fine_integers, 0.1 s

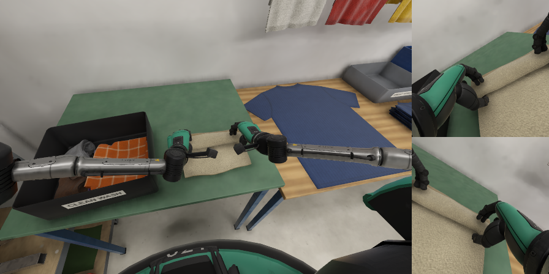R 472 -216 898, 33 17 -93, 94 -1 34, 38, tips 15 20 124, 24 73 125, 6 73 125, -10 41 65, -22 40 59. L 474 -30 899, 33 -18 -93, -94 0 -34, 38, tips 15 -20 124, 23 -74 125, 6 -73 125, -10 -40 66, -21 -39 59. Base. Head -11 49. Camera 89 -16 1410, 63 -13 -77, -20 -98 1
47248,-21601,89801,20769,21254,5531,3808,1487,2016,12424,2380,7308,12518,617,7341,12516,-996,4092,6543,-2192,3982,5865,47425,-2954,89879,-20673,21354,-5572,3843,1515,-1997,12439,2334,-7355,12495,627,-7324,12515,-1007,-4023,6600,-2121,-3921,5940,0,0,0,-1992,8483

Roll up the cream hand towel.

46984,-21565,89841,21158,21541,5056,3802,1508,1952,12426,2387,7343,12483,619,7388,12530,-998,3992,6624,-2092,3883,5965,47162,-2918,89918,-21043,21636,-5056,3859,1466,-1984,12377,2330,-7411,12498,629,-7314,12516,-1010,-3994,6596,-2077,-3932,5988,8,-1,1,-1991,8480
